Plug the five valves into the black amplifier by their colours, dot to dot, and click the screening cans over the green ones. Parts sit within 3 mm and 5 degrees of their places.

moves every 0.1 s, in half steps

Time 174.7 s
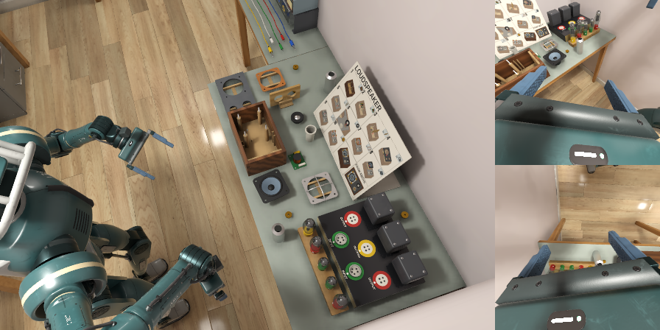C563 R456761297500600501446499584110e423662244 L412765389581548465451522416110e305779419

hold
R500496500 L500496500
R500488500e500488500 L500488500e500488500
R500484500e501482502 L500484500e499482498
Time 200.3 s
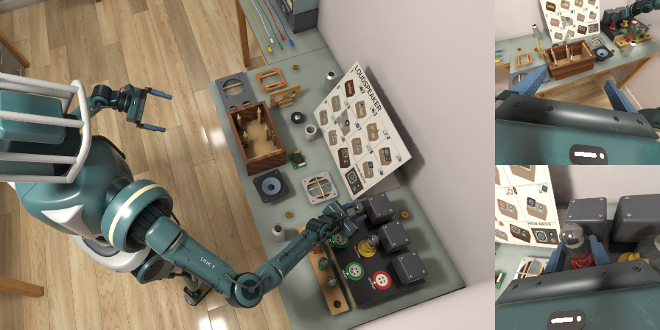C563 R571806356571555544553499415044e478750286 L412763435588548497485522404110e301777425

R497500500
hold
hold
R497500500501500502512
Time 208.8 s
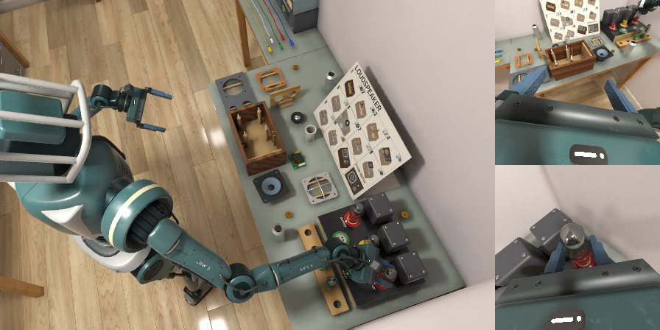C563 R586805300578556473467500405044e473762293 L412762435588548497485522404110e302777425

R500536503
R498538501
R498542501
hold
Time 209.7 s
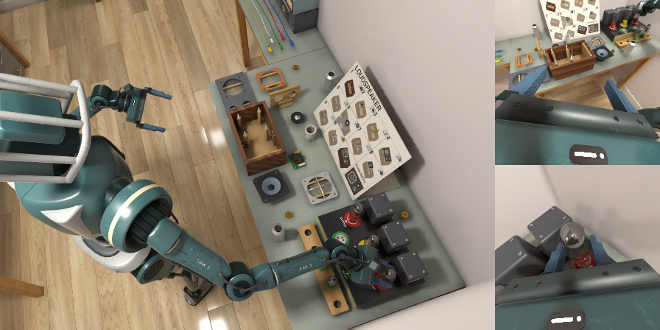C563 R587807300579555473467499405044e473762294 L412763435588548497485522404110e302777425

R500500503
R500498503
hold
hold
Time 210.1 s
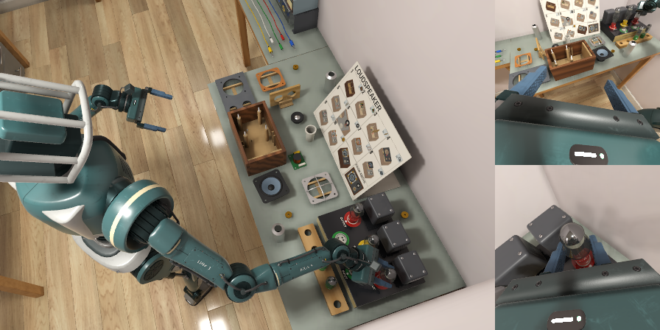C563 R587807300578556473467499405044e473762293 L412762435588548497485522404110e302777425

R500498503500500500512
hold
hold
hold
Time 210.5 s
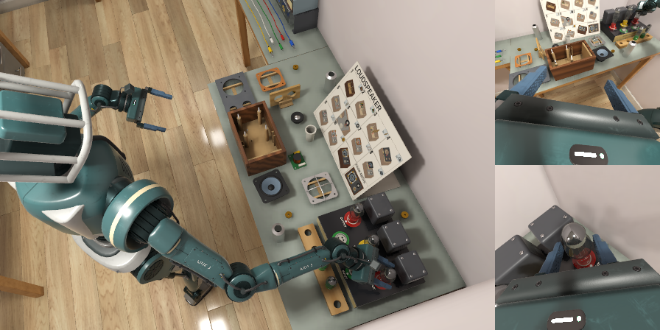C563 R586807301578556473468499405056e473762293 L412762435588548497485522404110e302777425

R494496502
R482488506
R460482510502498499500e469510468
R436478511501494502500e451512452
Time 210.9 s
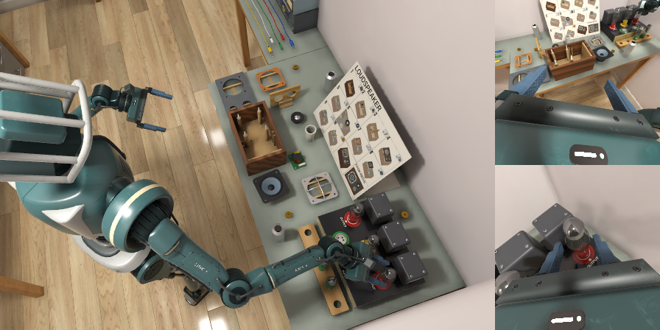C563 R582804302578556474468500405056e470763289 L412763435588548497484522404110e302777425

R416484508501490502491
R403496500500486500500
R397508492500482500500
R393514487500480500500
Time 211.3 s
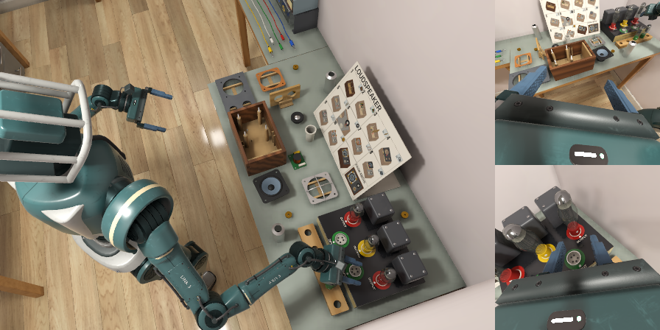C563 R560802301581556483479500402047e454764275 L412763435588548497484522404110e301777424

R393518487500478500500e399496441
R395520486500478500500
R403528487502478499500
R416538491502480499500
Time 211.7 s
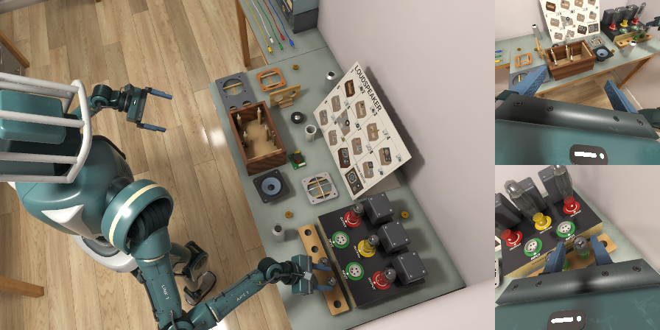C563 R539807298583556496495500400047e433762264 L412763435588548497484522404110e301777425

R435542493500484500500
R458538497500488500500
R477526500
R492512499
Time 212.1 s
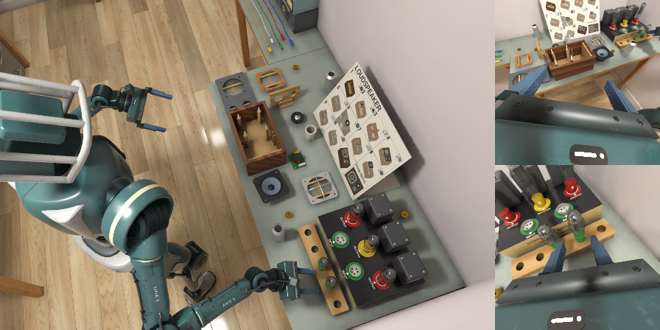C563 R531814298583556502502500400047e423761262 L412763435588548497484522404110e301777425

hold
hold
R512504499
R526508498
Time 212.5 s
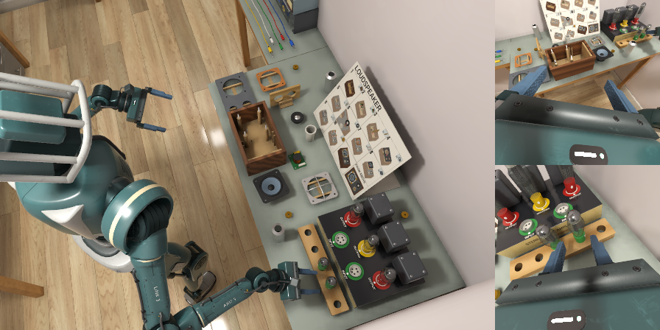C563 R532814297583556501502500400047e423761262 L412763435588548497485522404110e301777425

R543514500
R554518502500498503500
R553518500
R544514499500500500500e536510515
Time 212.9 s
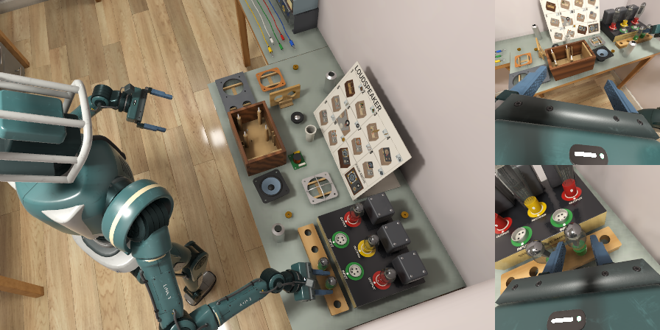C563 R543818298582557502503500400047e434762264 L412763435588548497484522404110e301777425

R530510500
R517506500
R507502500
hold
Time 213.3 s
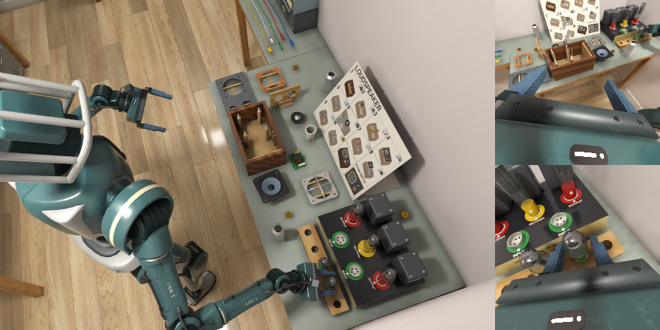C563 R546819298583556502502500400047e437763266 L412763435588548497484522404110e302777425

R500500500
R500500500500500500468
hold
hold
hold
